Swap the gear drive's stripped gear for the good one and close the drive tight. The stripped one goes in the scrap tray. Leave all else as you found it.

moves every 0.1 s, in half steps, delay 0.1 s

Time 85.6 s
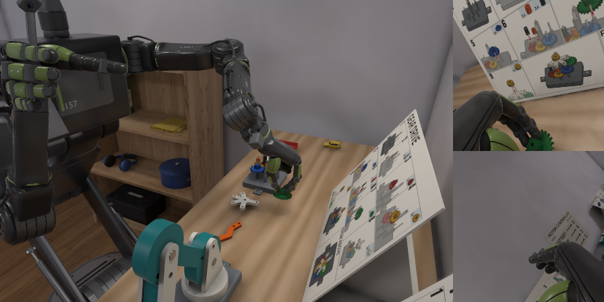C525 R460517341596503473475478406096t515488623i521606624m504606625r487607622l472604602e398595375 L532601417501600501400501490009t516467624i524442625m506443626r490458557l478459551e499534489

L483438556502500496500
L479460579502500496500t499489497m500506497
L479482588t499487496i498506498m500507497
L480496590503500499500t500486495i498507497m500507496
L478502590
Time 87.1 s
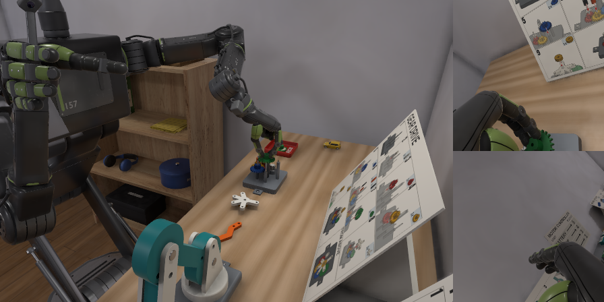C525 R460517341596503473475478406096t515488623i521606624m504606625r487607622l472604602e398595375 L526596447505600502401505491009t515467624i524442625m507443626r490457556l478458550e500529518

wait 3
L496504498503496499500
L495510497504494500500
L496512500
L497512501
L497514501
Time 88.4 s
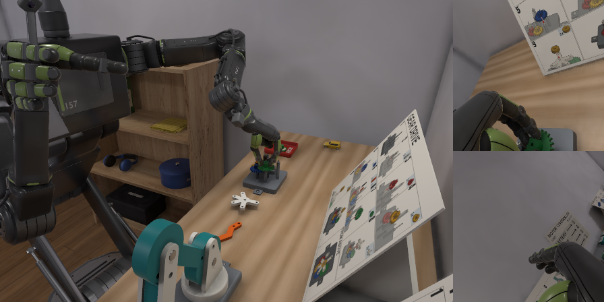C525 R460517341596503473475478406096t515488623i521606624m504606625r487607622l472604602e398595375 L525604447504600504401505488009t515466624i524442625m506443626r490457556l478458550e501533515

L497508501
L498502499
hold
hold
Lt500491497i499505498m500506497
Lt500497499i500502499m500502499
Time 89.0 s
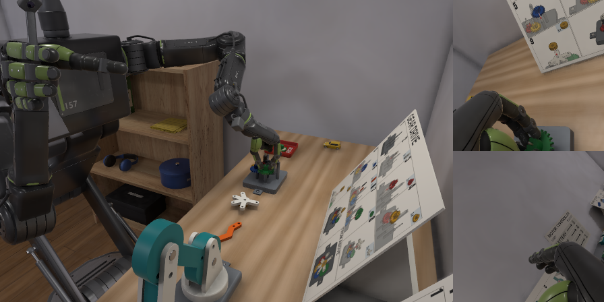C525 R460517341596503473475478406096t515488623i521606624m504606625r487607622l472604602e398595375 L525606447504600504401505488009t515466624i524442625m506443626r490457556l478458550e501534515

Lt500501500i500499500m500499500
Lt500503500i500497500m500497500
Lt500505500i500495500m500495500
Lt500512500i500486500m500485499r500502504l500502504
L497496501500498500500t500508500i499489500r500501503l500501503
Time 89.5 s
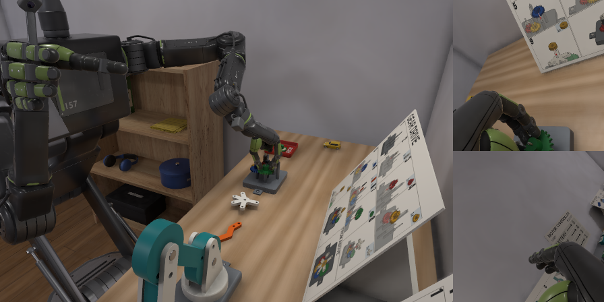C525 R460517341596503473475478406096t515488623i521606624m504606625r487607622l472604602e398595375 L525606447504600504401505488019t515471624i525438625m506438626r490457556l478458551e501534515

Li499494500m500493500r500502506l501502505
L499498502500500500500r500501504l501501503
Lr500500504
Lr500500502l500500502
L499498502r500500502
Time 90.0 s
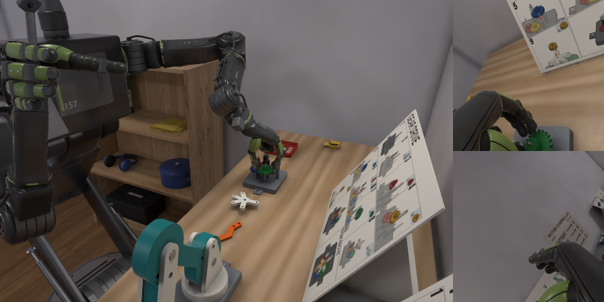C525 R460517341596503473475478406096t515488623i521606624m504606625r487607622l472604602e398595375 L525605447504600504401505488034t515478624i524429625m507428626r490459563l478461557e501534515

L499494502r500500502l500500502
L497472501r500500502
L496448498500496500500l501500502
L486438482498486499500r500501501e499468475
L474440463497478501500
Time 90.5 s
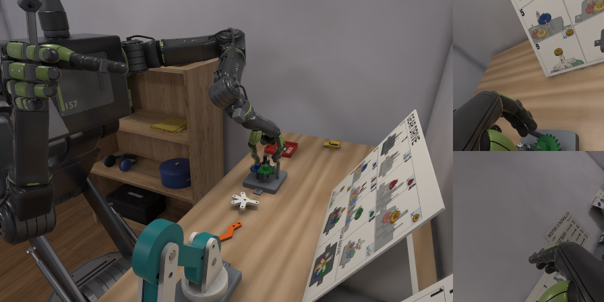C525 R460517341596503474475478406096t515488623i521606624m504606625r487607622l472604602e398595375 L524597445504600504402505483035t515478624i524429625m506428626r490459566l479461560e501529514

L465460445497470501500
L459486438497466501500m500501500
L458500437497466501500
L459506439497466501500e485498403
L464520447497466501500e480494410
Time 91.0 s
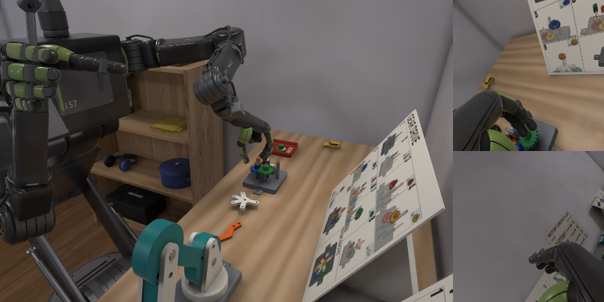C525 R460517341596503473475478406096t515488623i521606624m504606625r487607622l472604602e398595375 L514593429502600502411503454034t515478624i524429625m506429626r490460566l479461560e499528491

L468534451497466501500e477504415
L478556467497468501500e480520432
L488568483497470501500e485534453
L496562496497478501500e492538471
L499546502499486502500
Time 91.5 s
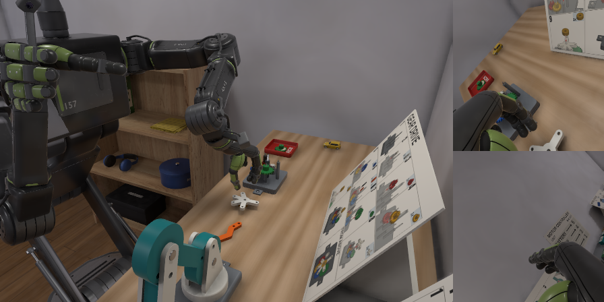C525 R460517341596503473475478406096t515488623i521606624m504606625r487607622l472604602e398595375 L509608421501600501427501431034t515478624i524429625m506429626r490460566l479461560e494534475

L501524503499492502500
L499508502
hold
hold
hold
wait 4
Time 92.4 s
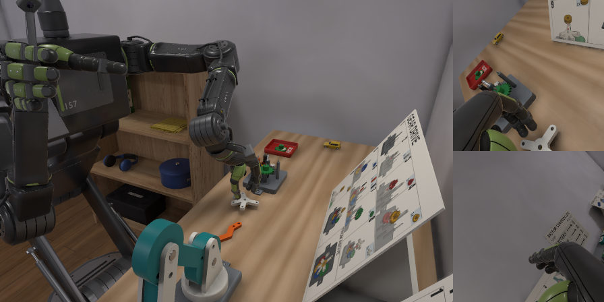C525 R460517341596503473475478406096t515488623i521606624m504606625r487607622l472604602e398595375 L509611421500600501430500429034t515478624i524429625m506429626r490460566l479461560e494536474

L500512504498502499500t500504500i500495500m500495500
L500526504498506499500
L498530504
L499524502i500499500
L497514501
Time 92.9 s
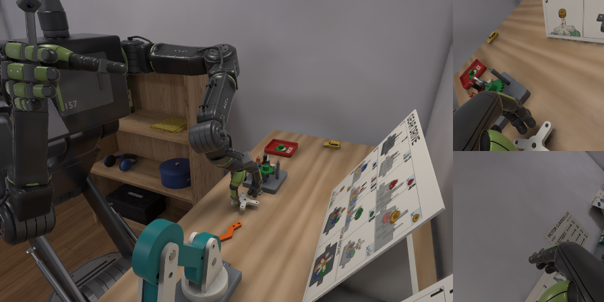C525 R460517341596503473475478406096t515488623i521606624m504606625r487607622l472604602e398595375 L509617422500600500428500431043t515481624i524424625m506424626r490460566l479461560e494540474

L497504501
hold
hold
Lt500488500i500512500m500513500
hold
Lt500489500i500511500m500508499
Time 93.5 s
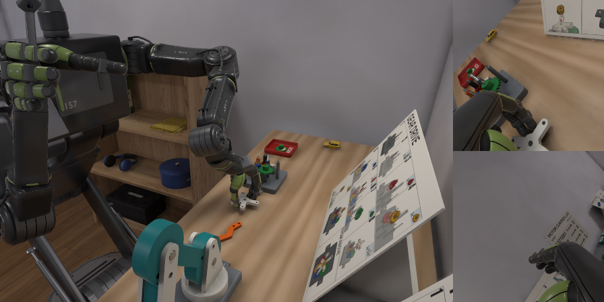C525 R460517341596503473475478406096t515488623i521606624m504606625r487607622l472604602e398595375 L509618422500600500428500431030t515477625i524431626m507432627r490460566l479461560e494540474

Lt501497499i500499499m500499498r500500499l500500499
Lt501492498i499500499m499501498r500500497l500500497
Lt502490497i499501498
L499494502t501489498i499506499m500507499r500500497l501500497
L499486502t501491498i500507499m500507498r500500497
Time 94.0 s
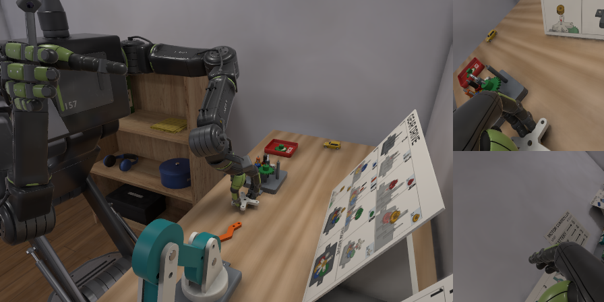C525 R460517341596503473475478406096t515488623i521606624m504606625r487607622l472604602e398595375 L509618422500600500428500431030t515475624i523430625m506431626r490460563l479461557e494540474

L499476502r500500497l501499498
L498472504t500490498r500500497l500500498
L499476502
L499486502r500499497l500500498
hold
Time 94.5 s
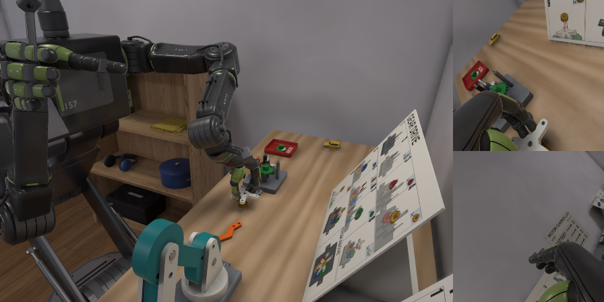C525 R460517341596503473475478406096t515488623i521606624m504606625r487607622l472604602e398595375 L509613422500600500428500431029t515476624i524431625m507432625r490460559l479460554e494537475

hold
Lm499505499r499499498l500499499
hold
hold
L499472502r500498499l500499499
L498444504e501464507
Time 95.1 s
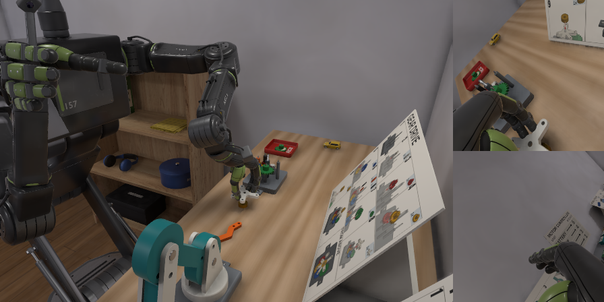C525 R460517341596503473475478406096t515488623i521606624m504606625r487607622l472604602e398595375 L509612422500600500428500431029t515476624i524431625m506432626r490459556l478459552e495536476

L504422511e503448517
L511416523498502499500
L523430547
L535454573
L544478587500502500500
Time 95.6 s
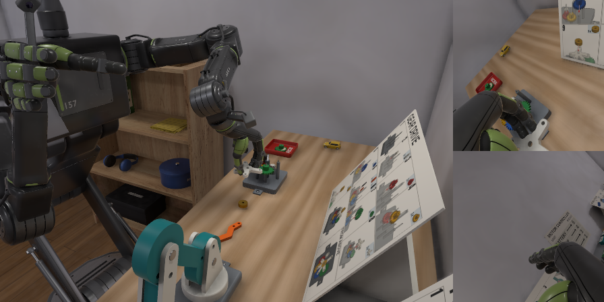C525 R459517341596503474475478406096t515488623i521606624m504606625r487607622l472604602e398595375 L513594429501600499427500431029t514476624i524431625m506432626r490457556l478458551e498525488

L547492590
L547500590500502500500e508494587
L541504580e503496575
L526514555e501506552
L514524529e502514523
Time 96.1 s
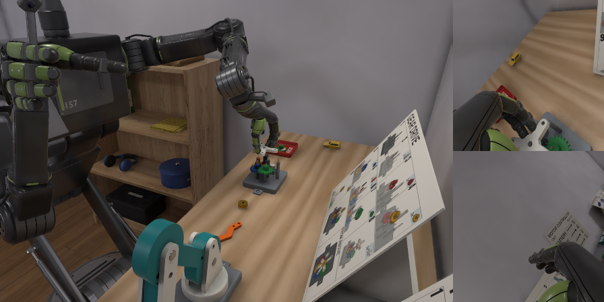C525 R460517341596503474475478406096t515488623i521606624m504606625r487607622l472604602e398595375 L525593451501600498426499433029t514476624i524431625m506432626r490457556l478458551e500524509

L505518512501500498500e502510505
L501506503
hold
L497498501
hold
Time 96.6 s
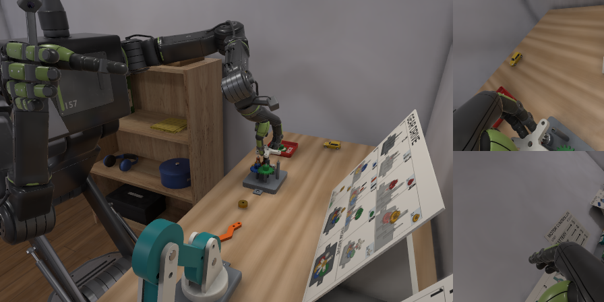C525 R460517341596503473475478406096t515488623i521606624m504606625r487607622l472604602e398595375 L527596454501600498426500433029t514476624i524431625m506432626r490457556l478458551e500526510

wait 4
L496498498
hold
hold
L497496501498500499500
hold
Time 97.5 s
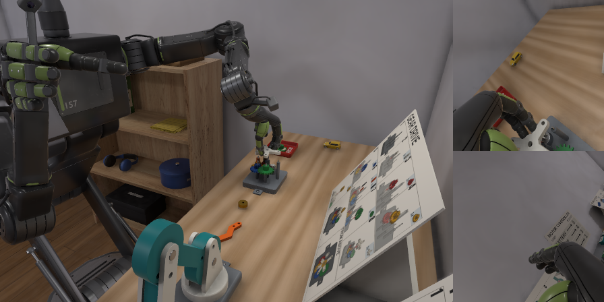C525 R460517341596503473475478406096t515488623i521606624m504606625r487607622l472604602e398595375 L527596453501600498426500433029t514476624i524431625m506432626r490457556l478458551e500526510

L500500500500502500500
L502504501502502501500
L502508501504502502500
L500512500
L499514502500500500500
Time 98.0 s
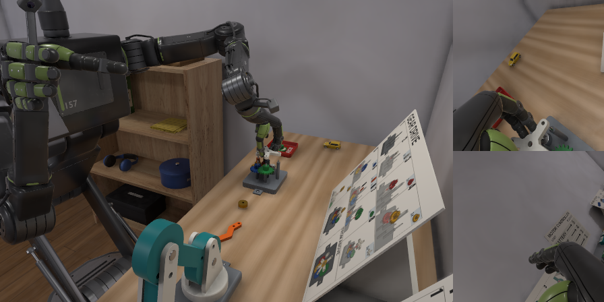C525 R460517341596503473475478406096t515488623i521606624m504606625r487607622l472604602e398595375 L527598453501600500425500434029t514476624i524431625m506432626r490457556l478458551e500527509

L497514501
L497514501
L498514499
L498512499
L497506501
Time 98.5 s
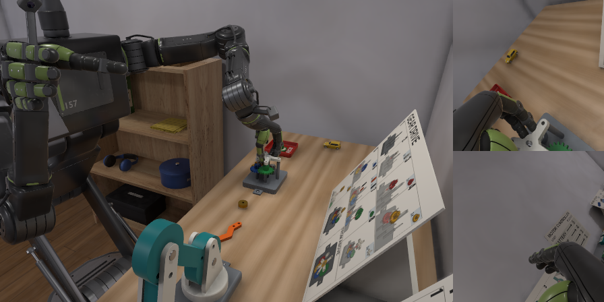C525 R460517341596503473475478406096t515488623i521606624m504606625r487607622l472604602e398595375 L527603453501600499425500434029t514476624i524431625m506432626r490457556l478458551e501529509

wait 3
Lt501492498i499504499m500503499
Lt500497500i500501500m500501500
Lt500501500i500499500m500499500
Lt500503500i500497500m500497500
Lt500505500i500495500m500495500
Lt500505500i500495500m500494500r500502504l500502504
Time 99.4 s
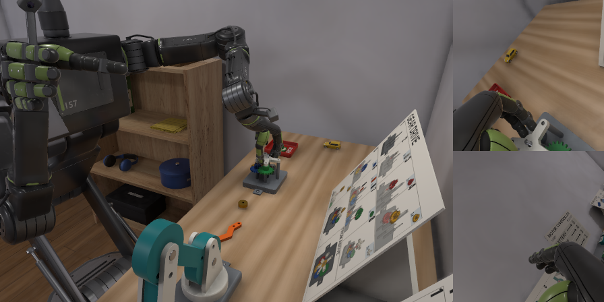C525 R460517341596503473475478406096t515488623i521606624m504606625r487607622l472604602e398595375 L527603454501600499425500434036t514479625i524428626m506428626r490457556l478458551e501529509

Li500497500r500501504l500501503
Lt501501500m500499500r500502507l501502506
Ll501501504
Lr500500503l501501504
L500492500t500499500r500500502
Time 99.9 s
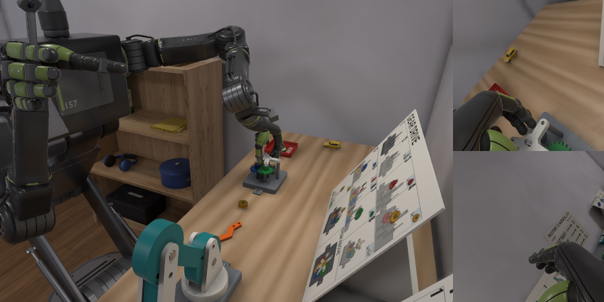C525 R460517341596503473475478406096t515488623i521606624m504606625r487607622l472604602e398595375 L527603454501600499425500434042t515482625i524425626m506425626r490459564l479461558e501529509

L500474500r500500502
L495454497500498500500l500500501
L482446478500494500500r500500501e495470478
L469452454500488500500
L459470433500482500500
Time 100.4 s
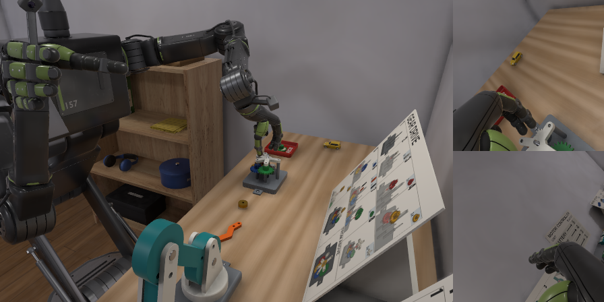C525 R460517341596503473475478406096t515488623i521606624m504606625r487607622l472604602e398595375 L524593449501600499428500430041t515481625i524425626m506425626r490459566l479461560e500524504

L452488421500478500500e487486404
L449498417500476500500e479484394
L449504419500476500500e470486394
L453524428501476503500e471510405
L461544438499478502500e475536419
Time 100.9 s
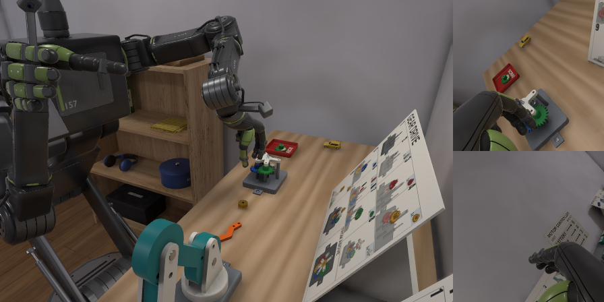C525 R460517341596503473475478406096t515488623i521606624m504606625r487607622l472604602e398595375 L511594427500600500445500416041t515481625i524425626m506425626r490459566l479461560e494522478

L477566462500480500500e482548442
L490576484500482500500
L497562496498488499500
L499544502498494499500
L499524502
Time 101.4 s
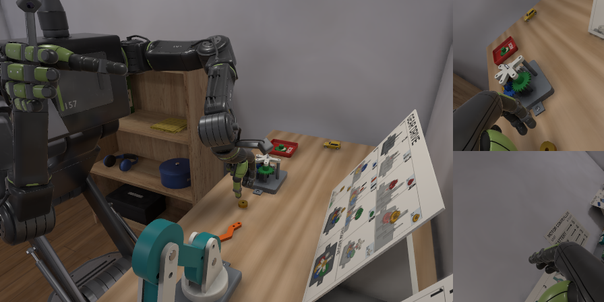C525 R460517341596503473475478406096t515488623i521606624m504606625r487607622l472604602e398595375 L508611422500600500458500409041t515481625i524425626m506425626r490459566l479461560e491534468

hold
L499500502
hold
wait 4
L500496504
hold
